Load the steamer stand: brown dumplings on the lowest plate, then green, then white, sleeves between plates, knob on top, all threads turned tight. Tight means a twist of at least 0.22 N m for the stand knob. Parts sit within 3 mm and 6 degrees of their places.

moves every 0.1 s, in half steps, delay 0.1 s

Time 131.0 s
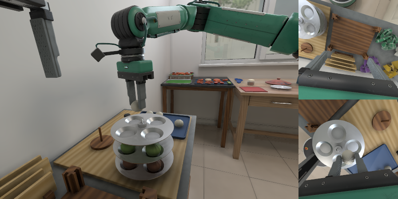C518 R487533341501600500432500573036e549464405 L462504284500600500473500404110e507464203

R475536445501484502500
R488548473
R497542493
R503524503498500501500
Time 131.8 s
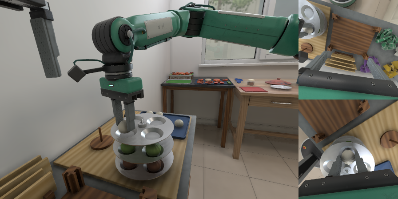C518 R482543331500600500425500566036e543470399 L462504284500600500473500404110e507464203

hold
R503498503
R504498505
hold
hold
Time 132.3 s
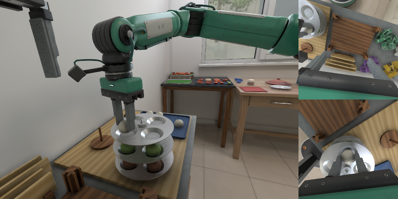C518 R483543331500600500425500566036e544470399 L462504284500600500473500404110e507464203

hold
R502506499
R502512499
R503514501
R503510501
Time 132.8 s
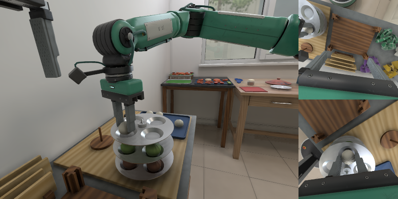C518 R482545331500600500425500566036e543471399 L462504284500600500473500404110e507464203

hold
hold
hold
R501498502500500500516
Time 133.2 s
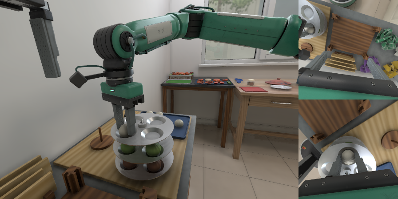C518 R482546331500600500425500566036e543471399 L462504284500600500473500404110e507464203

hold
R503498501
hold
R503484503
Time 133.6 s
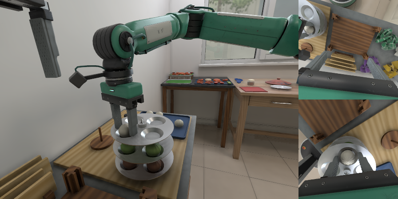C518 R482546331501600500425500566052e543471399 L462504284500600500473500404110e507464203

R503460503
R516446517
R534448542e533466540
R551466565
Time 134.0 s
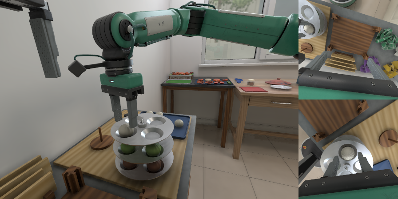C518 R483539333500600500425500566052e545468401 L462504284500600500473500404110e507464203

R559494577
R560516580500500500500
R560526580
R561528578
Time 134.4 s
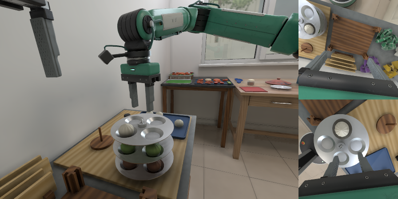C518 R495537348500600500425500566052e556465416 L462504284500600500473500404110e507464203

R560528576
R561528578e563514562
R561528578
R559528579
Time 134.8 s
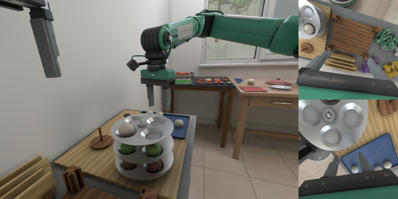C518 R508544364500600500425500566052e570468431 L462504284500600500473500404110e507464203

R559528577
R558532575
R557536573e575526545
R554546568e567528536
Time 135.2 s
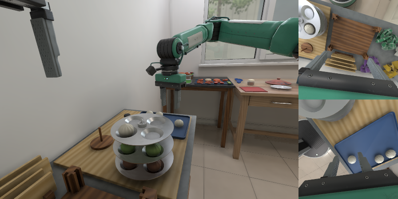C518 R522552383500600500425500566052e591475445 L462504284500600500473500404110e507464203

R546558558e552534527
R534564542e535530519
R519558522
R508538507
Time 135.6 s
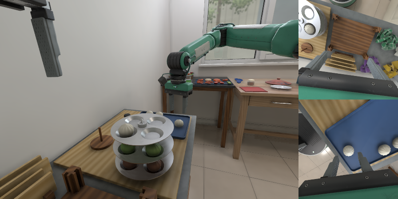C518 R531563394500600500425500566052e600480450 L463504284500600500473500404110e507464203

R503514501
hold
hold
hold
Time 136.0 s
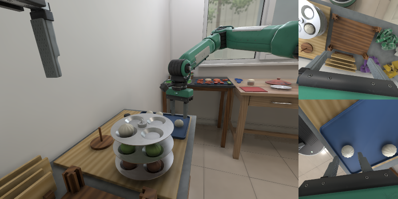C518 R531568395500600500425500566052e600482450 L462504284500600500473500404110e507464203

R501498497
R500498496
R500498496
hold
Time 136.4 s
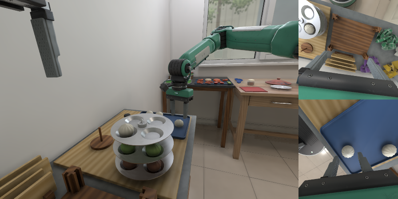C518 R531568395500600500425500566052e600482450 L462504284500600500473500404110e507464203

hold
R502518499
R501538497
R501542497
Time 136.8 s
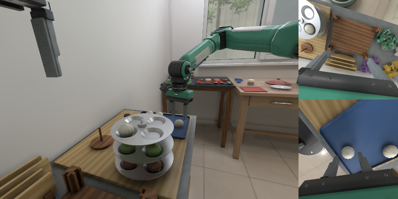C518 R531572395500600500425500566052e598484450 L462504284500600500473500404110e507464203

R502532499
R504518498
hold
hold
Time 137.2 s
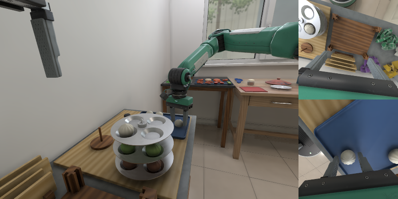C518 R531577395500600500425500566052e597486449 L462504284500600500473500404110e507464203

R502498499500500500484
hold
hold
hold
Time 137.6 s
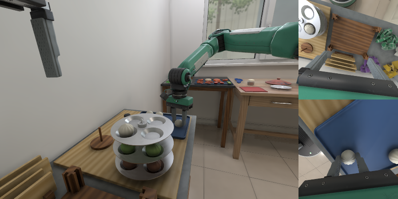C518 R531577395500600500425500566038e597486450 L462504284500600500473500404110e507464203

hold
R502494499
R502486499
R502472499
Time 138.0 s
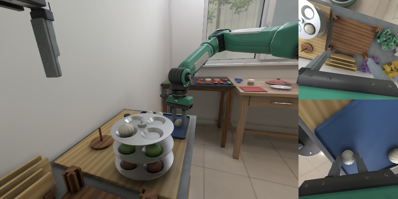C518 R531576395500600500425500566036e597486450 L462504284500600500473500404110e507464203

R501462497
R501472497
hold
hold
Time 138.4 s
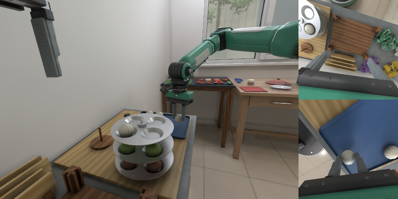C518 R531571395500600500425500566036e599484450 L462504284500600500473500404110e507464203

hold
hold
R500472496e499484498
R497444493e501474497
R490420478e492468493
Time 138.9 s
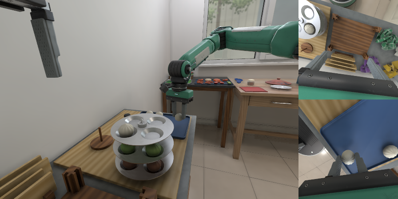C518 R531567394500600500425500566036e599483450 L462504285500600500473500404110e507464203

R484412464e478462486
R472418447e456458476
R464430435e439460466
R459444422e426464457
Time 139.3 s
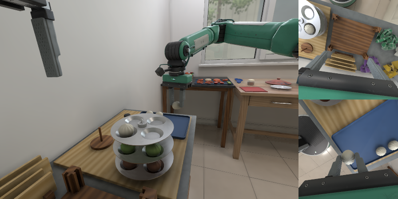C518 R526550386500600500425500566036e595475447 L462504284500600500473500404110e507464203

R458454416e420468448
R456464412e420472444
R454470411e420476439
R453474409e422478434
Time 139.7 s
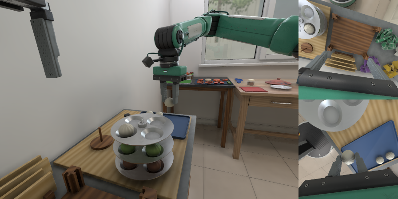C518 R516541368500600500425500566036e579467437 L462504284500600500473500404110e507464203

R455476410
R458490416
R463506427
R478524455
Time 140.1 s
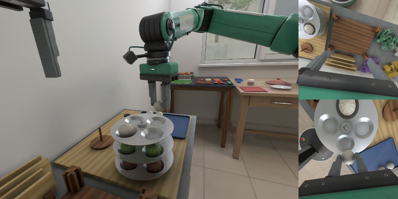C518 R505538347501600500425500566036e560464419 L462504284500600500473500404110e507464203

R492532482
R502524499
hold
hold
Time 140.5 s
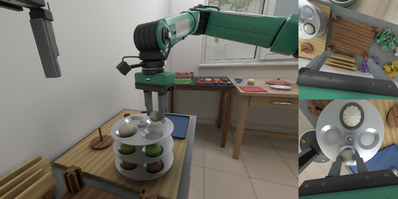C518 R503543345500600500425500566036e557466417 L462504284500600500473500404110e507464203

hold
hold
hold
hold
R503500503
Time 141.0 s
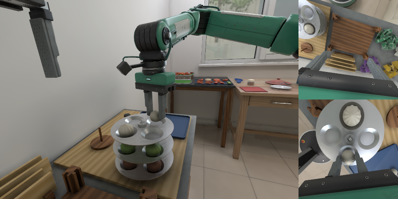C518 R503543345500600500425500566036e557466418 L462504284500600500473500404110e507464203

hold
R503498501
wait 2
R502504499
R502512499
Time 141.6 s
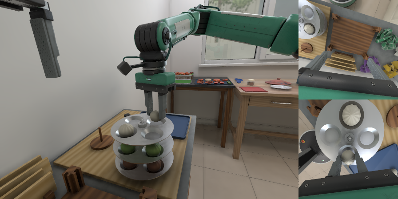C518 R503543345500600500425500566036e557466418 L462504284500600500473500404110e507464203

R502512499
R502508499
hold
hold
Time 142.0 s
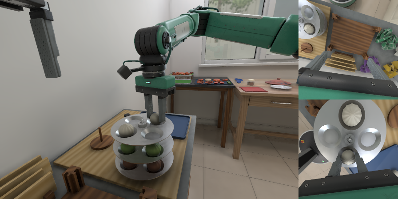C518 R503546345500600500425500566036e557468418 L462504284500600500473500404110e507464203

R503498501
hold
R503498501500500500516
hold
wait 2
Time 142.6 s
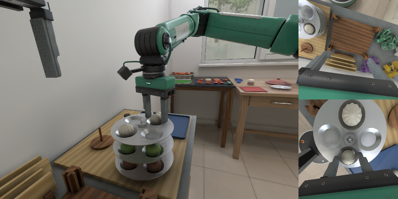C518 R503546345500600500425500566052e557468418 L462504284500600500473500404110e507464203

R502494499
R502472499
R502450505500498500500e512474501
R505450531498484501500
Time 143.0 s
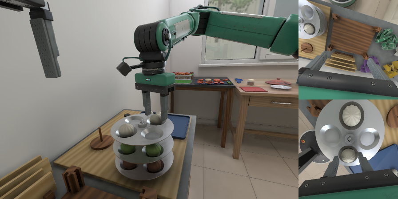C518 R503540345500600500425500566052e558465418 L462504284500600500473500404110e507464203

R507464560498470501500
R508492582500464500500
R508516591500464500500
R509530593500464500500
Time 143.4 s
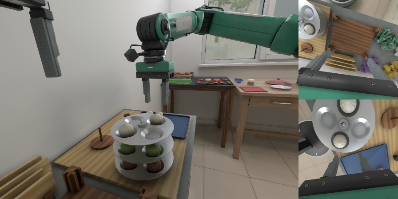C518 R505537359500600500412500548052e565465425 L462504284500600500473500404110e507464203

R509530593501464502500e545528546
R510528590501464502500e545526541
R510528590500464500500e543528538
R508530591500462500500e545530537
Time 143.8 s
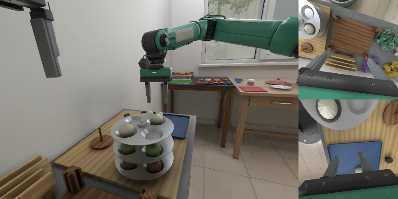C518 R507545381500600500402500520052e579473438 L462504284500600500473500404110e507464203

R508528591500462500500e543526531
R509528593500464500500
R508530591503464501500
R508530591503464501500
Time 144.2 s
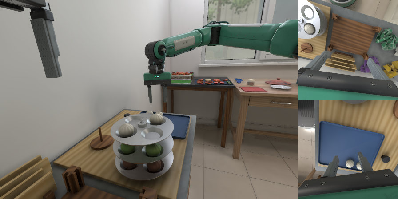C518 R508551399500600499400500496052e587478444 L462504284500600500473500404110e507464203

R508530586500464500500
R507542580500462500500
R505552566500464500500e515520509
R505554540501476502500
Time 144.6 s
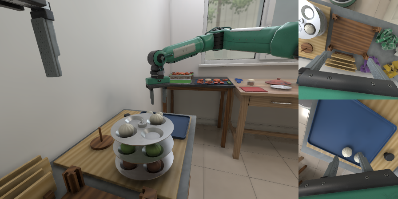C518 R510561419500600499406500465052e596485449 L462504285500600500473500404110e507464203

R502548514501488502500
R502528499
hold
hold
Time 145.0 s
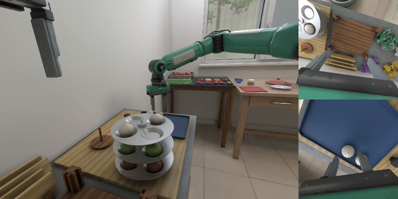C518 R510568421500600500408499460052e595487449 L462504284500600500473500404110e507464203

R504498498
hold
R502498499
hold
R500496496
